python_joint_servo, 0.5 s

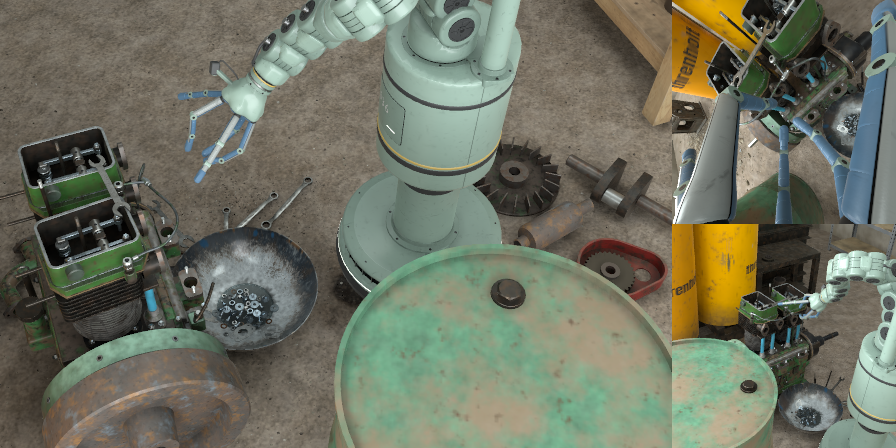R joints 0 12 -31 35 -16 -15 -97, 576 8 779, 67 0 -74, -73 20 -65, 33, tips 0 -27 192, 138 -45 165, 12 17 192, -12 16 192, -138 -45 165. Torso joints 28. Camera 847 1316 2221, -25 -56 -79, -93 37 3
arm.servo_j([0.004, 0.207, -0.533, 0.614, -0.274, -0.268, -1.691])
arm.gripper.move(0.033)
arm.move_thumb(0.000, -0.027, 0.192)
arm.move_index(0.138, -0.045, 0.165)
arm.move_middle(0.012, 0.017, 0.192)
arm.move_ring(-0.012, 0.016, 0.192)
arm.move_little(-0.138, -0.045, 0.165)
torso.move(0.028)

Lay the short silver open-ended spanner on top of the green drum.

arm.servo_j([0.291, 0.279, -0.579, 0.542, 0.090, -0.328, -2.259])
arm.gripper.move(0.011)
arm.move_thumb(0.000, -0.014, 0.190)
arm.move_index(0.137, -0.044, 0.167)
arm.move_middle(0.008, 0.010, 0.189)
arm.move_ring(-0.008, 0.011, 0.190)
arm.move_little(-0.137, -0.044, 0.167)
